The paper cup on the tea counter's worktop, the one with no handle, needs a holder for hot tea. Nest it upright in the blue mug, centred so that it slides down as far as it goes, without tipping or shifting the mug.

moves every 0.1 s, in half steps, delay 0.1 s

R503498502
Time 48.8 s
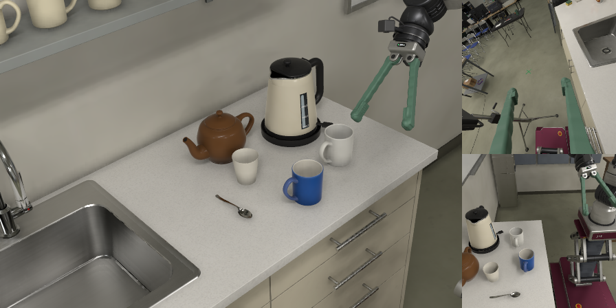C535 R565666510460564435427521565096e674596533

R494506515501502498500
R482514532501506498500
R468526551502510497500
R456534567505516496500
R449540577506520495500
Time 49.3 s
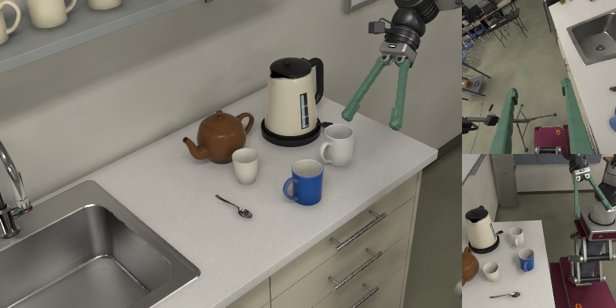C535 R560670517457566438431521570096e670596535

R447544580506524495500
R446544582507526493500
R448544583507528493500
R446546582509528494500
R446546582510530493500
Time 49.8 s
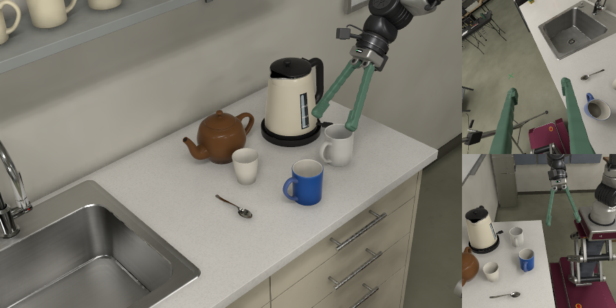C535 R544682538449572453450520584096e655598541

R447546580510532493500
R447546580510532493500
R447546580510532493500
R447548580510532493500
R448550579510532493500
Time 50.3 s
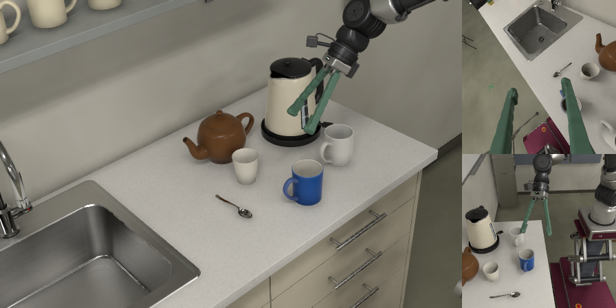C535 R529695560445580475477515596096e640603546

R449550577510532493500
R451550575509530494500
R449552577509530494500e411550497
R448556576509528494500
R450556573509526494500
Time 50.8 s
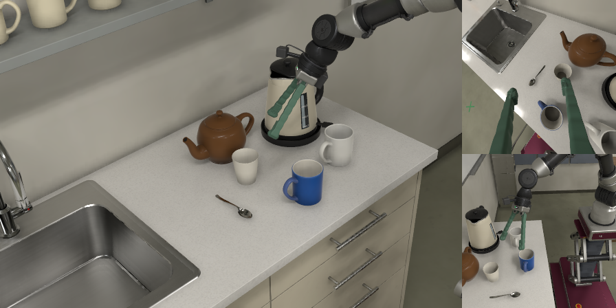C535 R512711582448585498508508599096e618614549

R450560570509526494500
R450562565508524496500
R454566560507520497500
R460566552507516497500
R471560536504510498500
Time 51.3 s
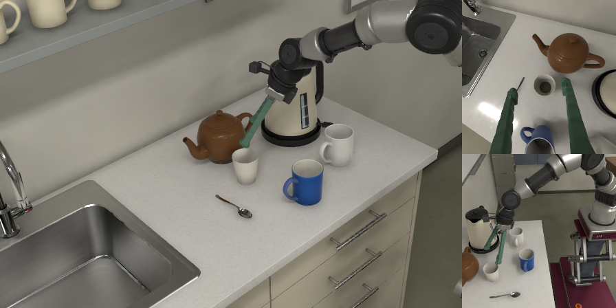C535 R500727598453587512526501596096e602629550

R482546519
R492528511
hold
hold
hold
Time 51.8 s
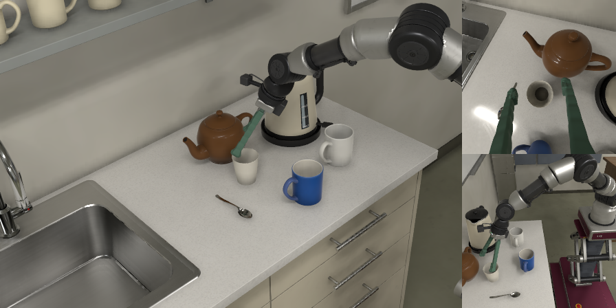C535 R496735602454588514529500596096e594638552

hold
hold
R506498502
hold
R505500504
hold
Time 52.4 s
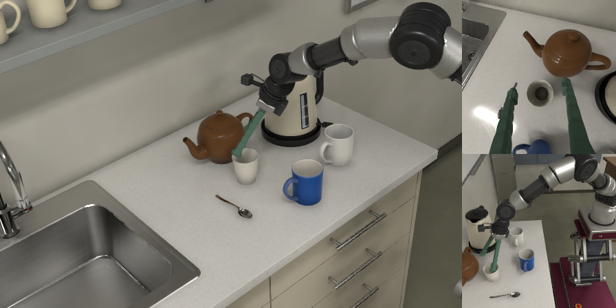C535 R496735602454588514529500596096e595638552

hold
R507514497
R509530494
R508538496
R508538499
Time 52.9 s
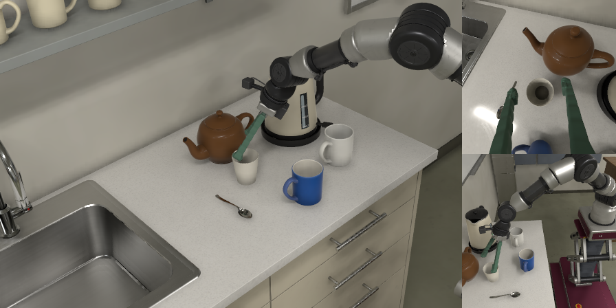C535 R497740601454588514529500596096e594639553

R507532500
R504524501
R503512502
hold
hold
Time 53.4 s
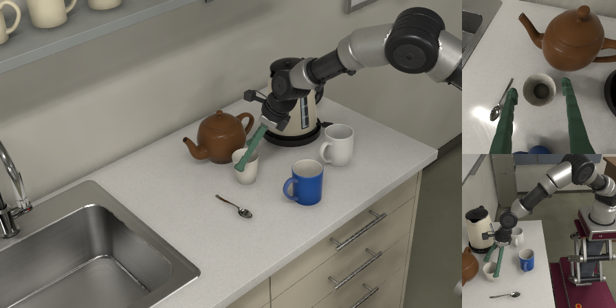C535 R497746600454588514529500596096e593641554

R503500502500500500464
hold
hold
hold
hold
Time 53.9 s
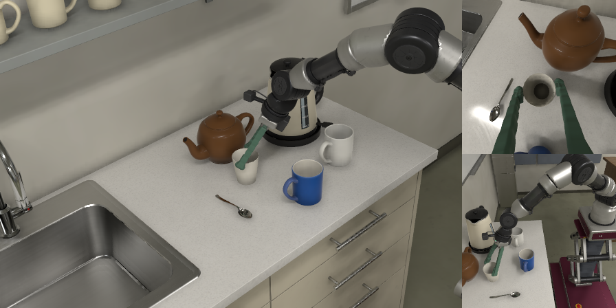C535 R497746600454588514529500596068e593641554

hold
R504496501
R504474501
R507444500
R515416496
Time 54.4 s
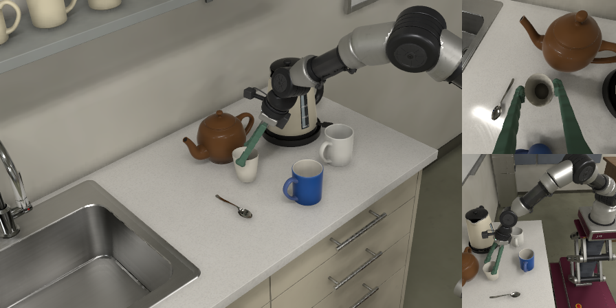C535 R498742600454588514529500596062e593640553

R525404489499498502500
R541404480e535450461
R560416472500496500500
R576436463
R581458460500498497500
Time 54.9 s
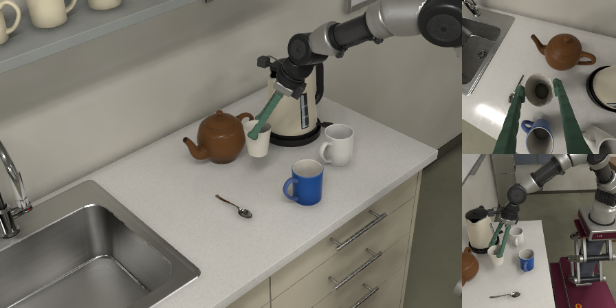C535 R508718594452587514527500596062e606623547

R570478464500498497500
R550492475
R527500490
hold
R503502502
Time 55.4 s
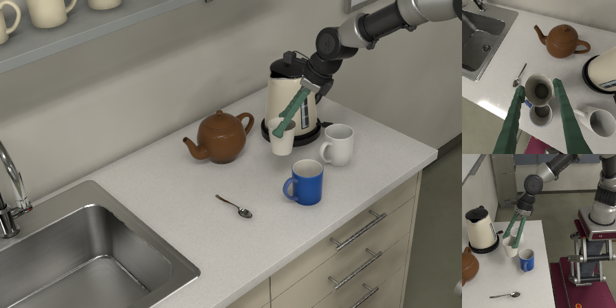C535 R521714587453587513526499597062e620612541

hold
hold
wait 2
R502502504
hold
R502500504
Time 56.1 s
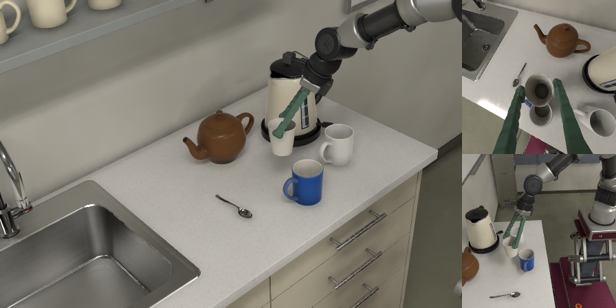C535 R521714587453587513526499597062e619612541

hold
hold
R519500494
R537502483
R556504474
R563510471
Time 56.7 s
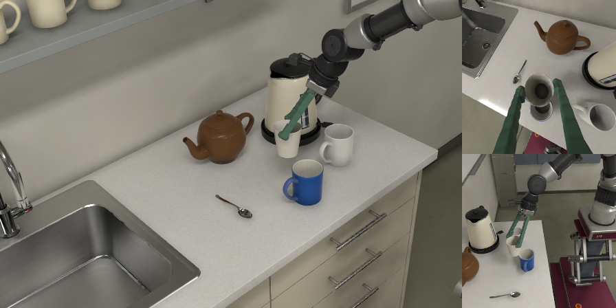C535 R526714584453587513526499597062e622611540

R555530475
R543550482
R524564490
R510564500498500499500
R505554504
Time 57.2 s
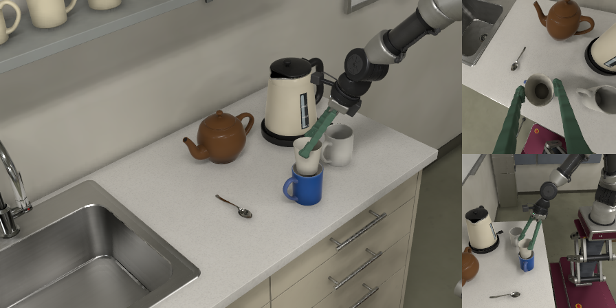C535 R537726578453587514526499597062e628607541

R505540504
R505532504
R505532504
R505530504
R505528504
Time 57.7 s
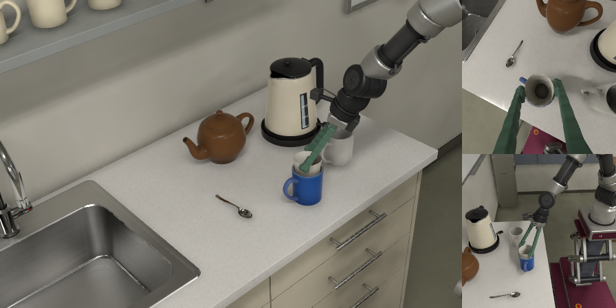C535 R537735579453587513526499597062e624611549

R506518502
hold
hold
R505502504
R505502504498500499520
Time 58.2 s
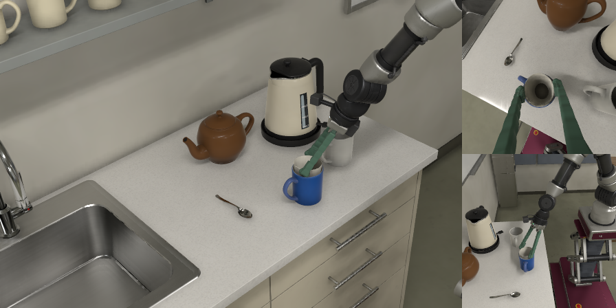C535 R537738578453587513526499597062e623612552

hold
hold
R505504504499500502500
R505500504499500502504
R505484504
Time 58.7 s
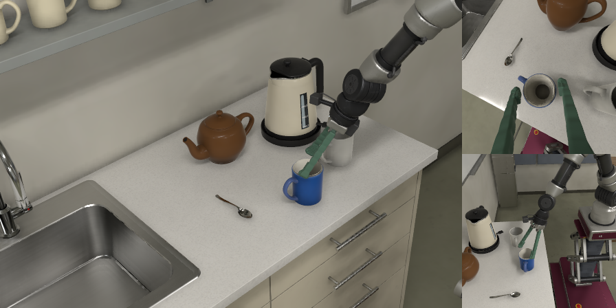C535 R537738579453588513526500597085e622612552

R507462500498500499508
R513440499500500497500
R518426498498500496503e512486425
R524422498e522484439
R528430498500500497500e525486449
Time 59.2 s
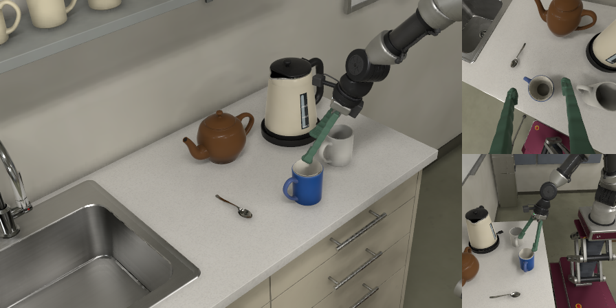C535 R539723578455588512525500597096e628608542

R524446498e515490462
R516466499e501498471
R508484503e488504479
hold
hold
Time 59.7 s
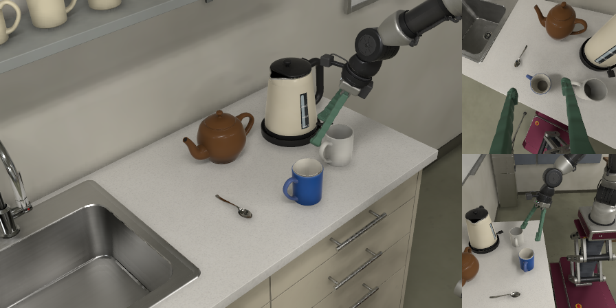C535 R543712577456589512525500597096e638603536

hold
hold
hold
hold
hold
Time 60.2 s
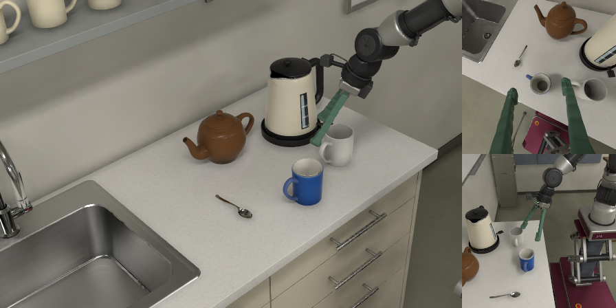C535 R543712577456589512525500597096e638603536

hold
hold
hold
hold
hold
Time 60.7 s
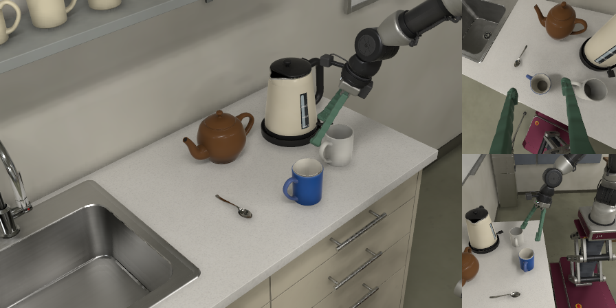C535 R543712577456589512525500597096e638603536

done
